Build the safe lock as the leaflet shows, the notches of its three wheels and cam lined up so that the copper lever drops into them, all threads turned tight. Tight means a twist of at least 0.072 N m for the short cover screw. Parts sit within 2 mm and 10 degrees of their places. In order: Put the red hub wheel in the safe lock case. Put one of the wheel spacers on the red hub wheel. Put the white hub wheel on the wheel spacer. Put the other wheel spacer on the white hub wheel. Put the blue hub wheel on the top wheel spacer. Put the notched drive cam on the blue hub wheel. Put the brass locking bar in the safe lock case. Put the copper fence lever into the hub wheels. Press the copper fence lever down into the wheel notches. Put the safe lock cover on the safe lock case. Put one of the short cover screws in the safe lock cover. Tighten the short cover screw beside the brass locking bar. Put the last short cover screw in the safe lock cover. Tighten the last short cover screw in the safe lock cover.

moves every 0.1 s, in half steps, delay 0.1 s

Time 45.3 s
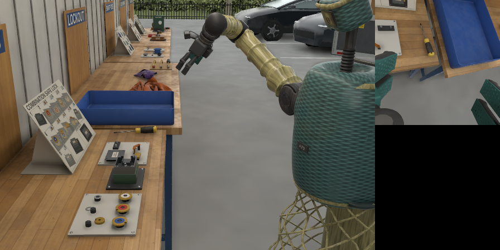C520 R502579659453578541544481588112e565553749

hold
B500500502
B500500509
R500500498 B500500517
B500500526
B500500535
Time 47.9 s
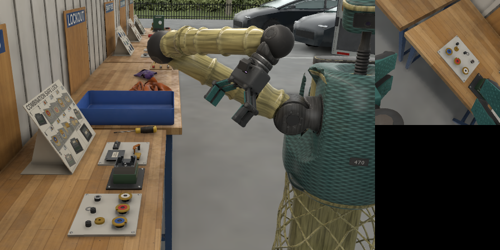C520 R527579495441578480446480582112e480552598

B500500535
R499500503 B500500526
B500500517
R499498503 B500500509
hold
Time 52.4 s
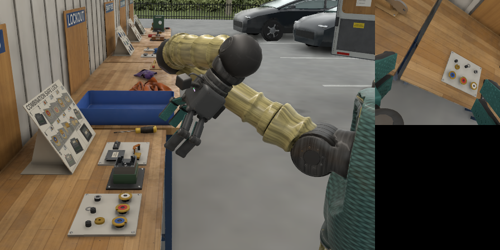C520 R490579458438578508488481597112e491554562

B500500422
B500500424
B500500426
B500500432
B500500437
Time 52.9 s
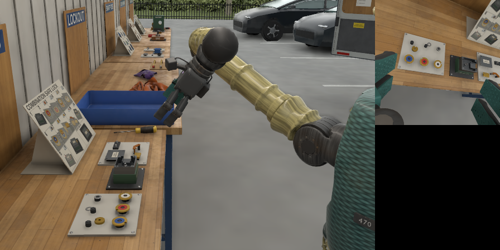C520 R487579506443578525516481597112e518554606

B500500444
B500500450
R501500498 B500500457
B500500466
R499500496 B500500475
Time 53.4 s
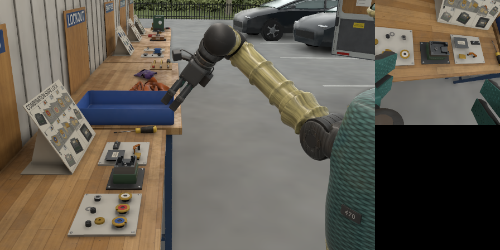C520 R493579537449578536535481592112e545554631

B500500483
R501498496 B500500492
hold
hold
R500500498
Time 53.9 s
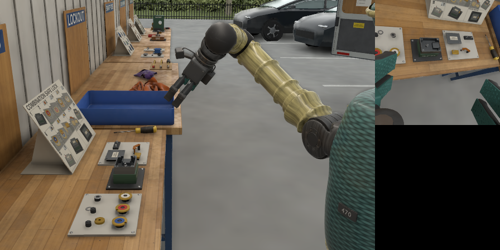C520 R495579543451578538538481590112e553553636

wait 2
E494501
E473503
E442506
E412510
E397512
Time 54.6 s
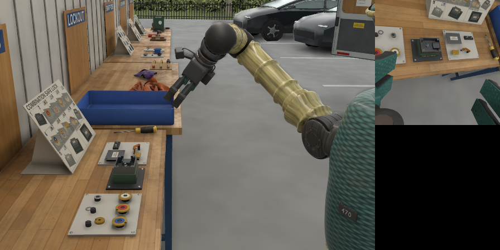C520 R495579543451578538538481590112e552553636

E403511
E430508
hold
hold
hold
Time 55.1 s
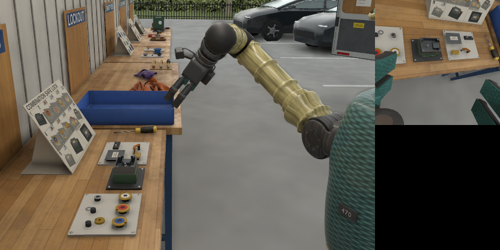C520 R495579543451578538538481590112e552553636

hold
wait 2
R497502497
R479516487495498498500e483512496
R459534476490498498500e463530494
R437552466485496496500
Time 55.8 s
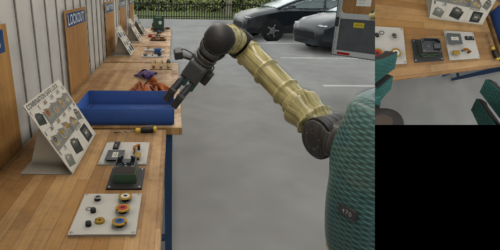C520 R493581542451579536538482591112e551554636

R427562462482496495500
R427562457482496495500
R426560456481494497500
R424562455481492497500
R424564456481492495500
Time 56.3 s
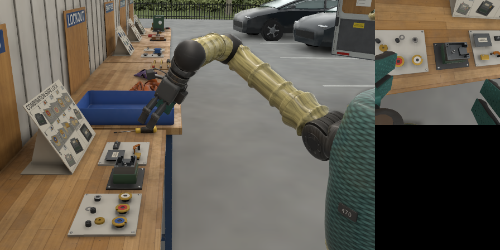C520 R476595533454586525535492593112e540558631

R425564456479494496500
R425562456480494498500
R424560456480494498500e468508477
R427560457481494497500e468508477
R438550463484494498500e464530483
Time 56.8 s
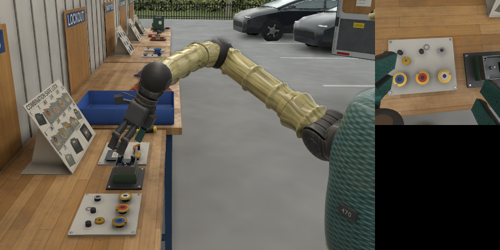C520 R453614520458591505530508595112e531561624

R451540471487496499500e466548493
R471524484491498499500e478544501
R488508492e488530503
Re498514505
hold
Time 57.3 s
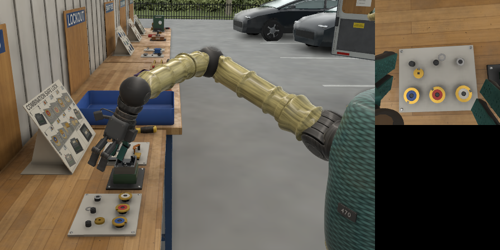C520 R442624514460592496528516595112e523569621

hold
R500500500498500501500
hold
R504500498500498500486
R514508496503494492500e495508498
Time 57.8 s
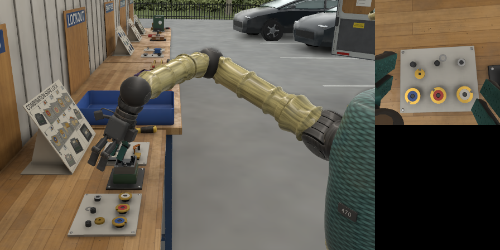C520 R442624513460591495528518594112e523570622

R524520494508488483465e486518493
R531532495509482475500e484512487
R534542494509480470481e482504484
R534552494509482470500
R529564492507482471493
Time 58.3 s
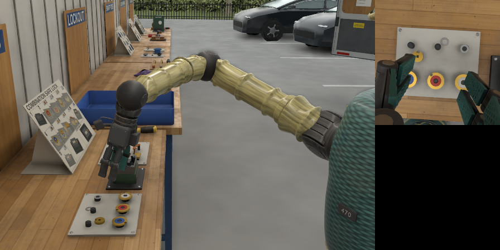C520 R447629513474596496519509598074e520572620

R519570494504486474500
R509568496504492479500
R506558498503496486500
R504544498501498491500
R503522501
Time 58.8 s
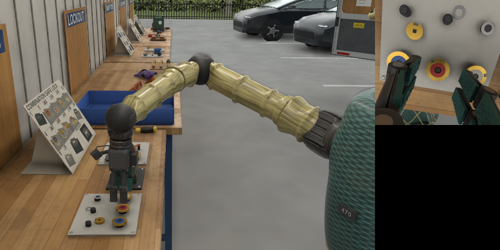C520 R452648511498600500508500600059e514575614

R502508499
R501502497500500500500
hold
R500498500
hold
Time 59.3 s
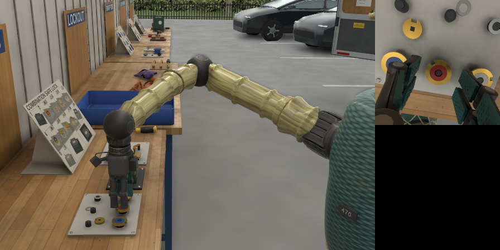C520 R452652511500600500507500600059e513576614

R502498499
hold
hold
R504498498
hold
R502498499
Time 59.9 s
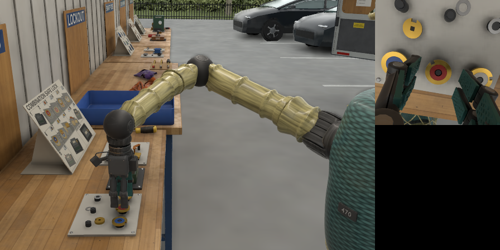C520 R453651511500600500507500600059e514576614

hold
hold
R498512501500500500495
R498524501500500500492
R498526501
R500518500
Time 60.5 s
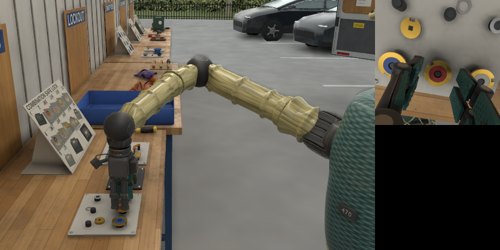C520 R453654512500600500507500600051e513577614

R500510500
R502508499
hold
hold
R499500498500500500486
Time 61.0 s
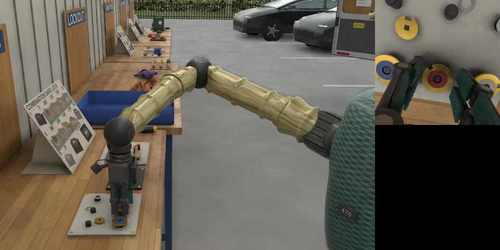C520 R452658512500600500507500600051e513578614

hold
hold
hold
hold
R502498499502500499493
R502498499502500499504
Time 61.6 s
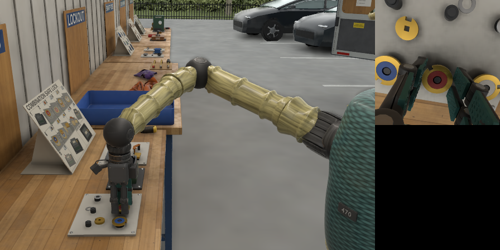C520 R452658512500600500507500600042e513578614

hold
hold
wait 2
R502476499
R500452500
R501430502
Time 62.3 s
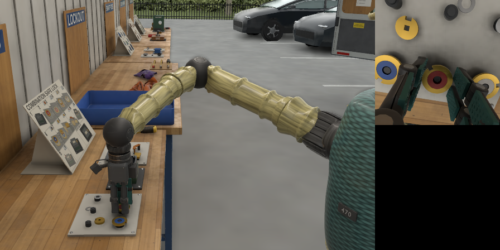C520 R452656512500600500507500600042e513577613

R501422506500504500500
R497426529500510500500
R495438554500518500500
R493462579500526500500
R491484595502532499500
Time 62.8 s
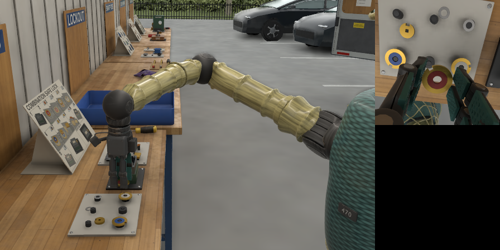C520 R452638516500600500513500599042e518575619

R491494600502534499500
R490496598502534499500
R491498600502534499500
R492498597503534501500e541552545
R493502599503534501500e540556542
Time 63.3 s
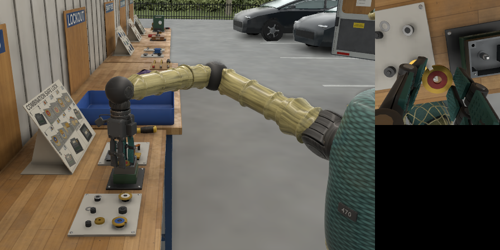C520 R449634545500600499545501589042e530586634

R492510593502532499500
R494522561500526500500
R498530531503520501500
R501524508503512501500
R501508497
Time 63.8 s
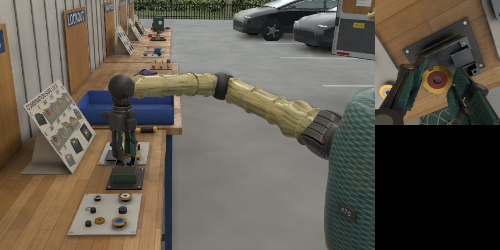C520 R447639565500600500567500574042e538597642

R502498495
hold
R504498494
hold
R500500496
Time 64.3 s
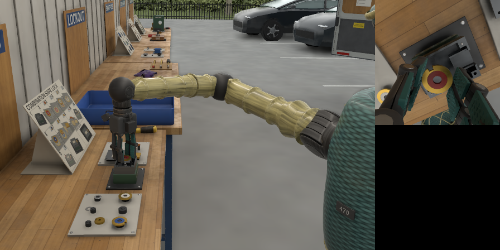C520 R447640565500600500568500573042e538597642

hold
R500506500
R502516504
R501520506
R498518505
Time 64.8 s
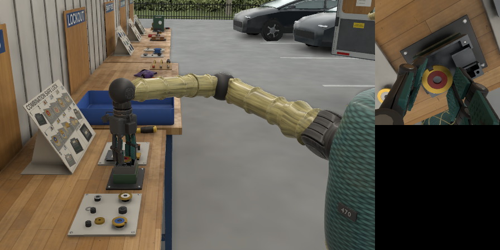C520 R447641565500600500568500573042e539597642

R499512503
hold
R503498497
hold
hold
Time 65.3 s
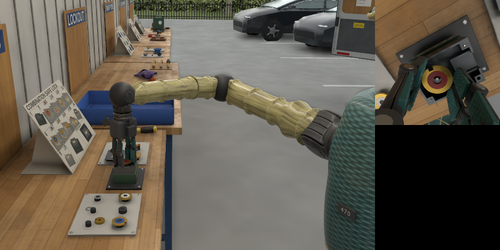C520 R447644566500600500568501573042e539598642

hold
hold
hold
hold
R500500500
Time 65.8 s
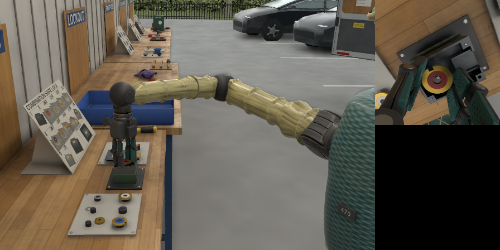C520 R447644565500600500568500573042e539598642

hold
R499502503
R499502503
hold
hold
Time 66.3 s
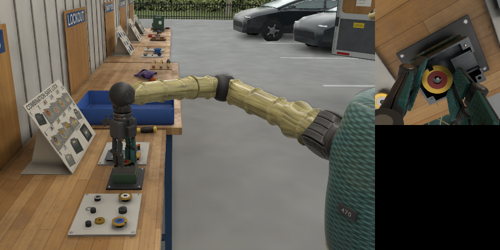C520 R447644566500600499568501573042e539598642

R500500500500502500500
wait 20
R502498499
hold
hold
hold
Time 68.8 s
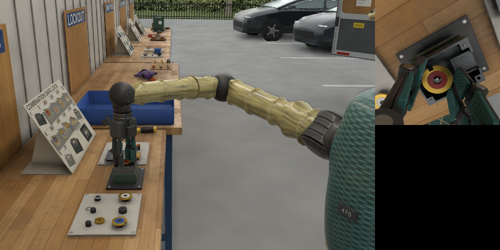C520 R447644566500600500569500573042e539599643

R501498497
hold
R503496497
R503496497
hold
R501498497
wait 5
R502498499
hold
hold
R500498500
hold
hold
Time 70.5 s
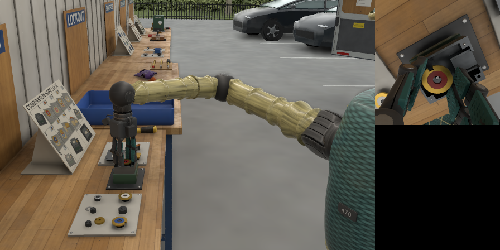C520 R447644566500600500569500573042e539598642

hold
hold
R502498499500500500510
R502498499500500500505
hold
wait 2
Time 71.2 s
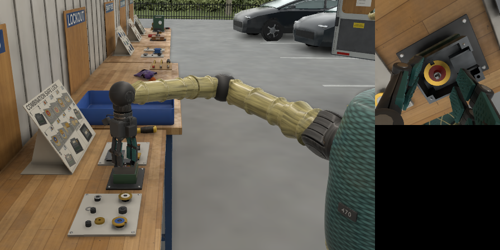C520 R447644566500600499569501573052e539598643

hold
hold
hold
hold
hold
R498478494502498504500
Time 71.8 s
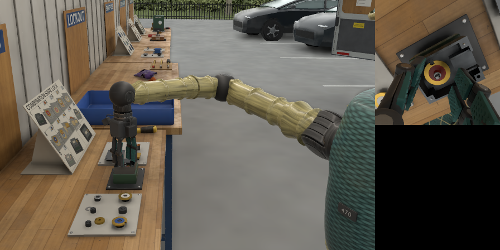C520 R447644566500600499569500573047e539598643

R494458487501494508497
R488456472503486518500
R483470460506478528496
R478482455506474534500
R478488453509474535500
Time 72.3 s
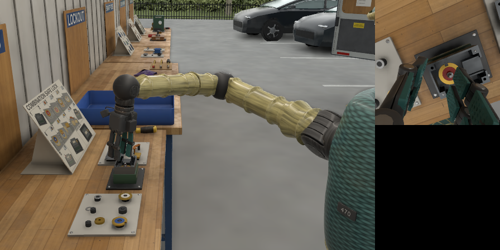C520 R443636560484599502558508581042e538596642

R476492449511472535500
R472496445512470532496
R465498434513466529500
R459502426515462524500
R460512422515460515500
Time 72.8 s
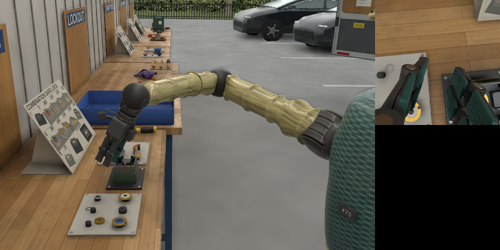C520 R435634544455589503529512595038e535593639

R462524423514460507500
R472544440512468503500
R483562461510476502500
R492562482505486502500
R498548494503492501500
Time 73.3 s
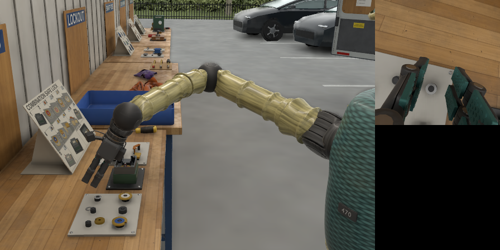C520 R427645528450587500500501600038e524585628

R502528499502496499500
hold
R502502499
hold
hold
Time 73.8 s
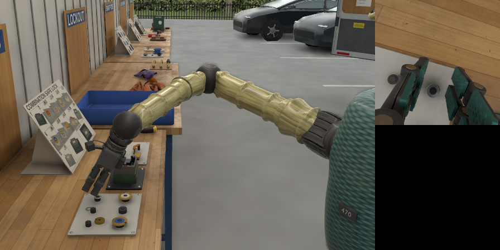C520 R427650528450587499498500600038e523586627

R501498502
R503500501500500500494
R502508499
R500518500500500500492
R501520502
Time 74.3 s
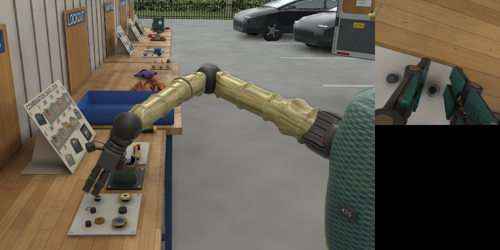C520 R427652528450587499498500600030e523587628

R501516502
R502510499
R501506497
hold
hold
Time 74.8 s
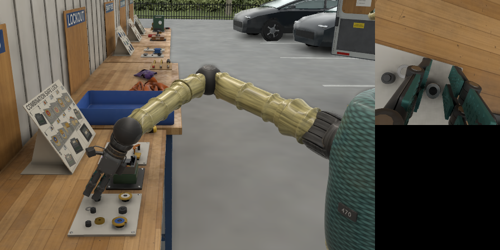C520 R427655529450587499498500600029e523588628

R501498497500500500489
hold
hold
hold
hold
R500500500500500500494
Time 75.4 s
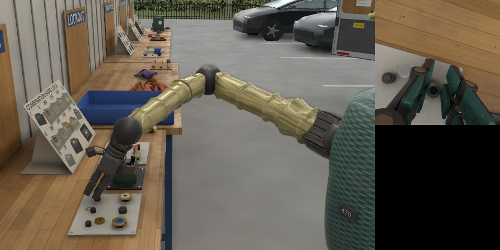C520 R427655529450587499498500600022e523588628

hold
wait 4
R501500502
hold
hold
hold
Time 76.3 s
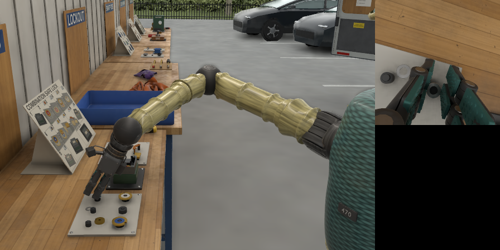C520 R427655529450587499498500600022e523588628

R499476498
R500448500
R505424507
R512416519
R525432548499500498500
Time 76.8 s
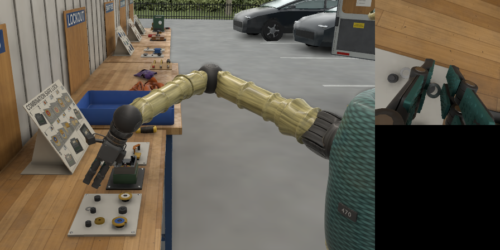C520 R428643530450587499498500600022e525586629

R538458577
R546480596498500496500
R547494599
R547504598500500496500
R546510591500500496500
